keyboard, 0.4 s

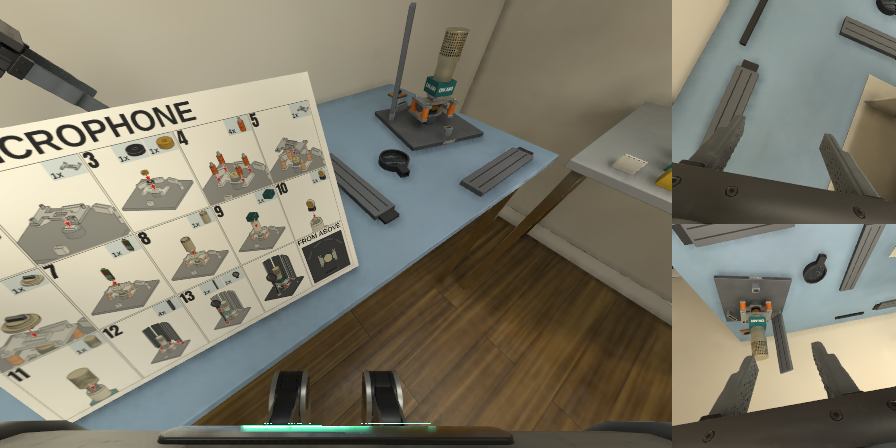R 407 2 420, -46 71 53, -76 -1 -64, 59. L -382 140 372, 37 86 36, 70 0 -71, 82. Base. Head 0 50. Camera 358, 0 77 64, 100 0 0

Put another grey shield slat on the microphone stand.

L> a73 f64 w9 i4 l5
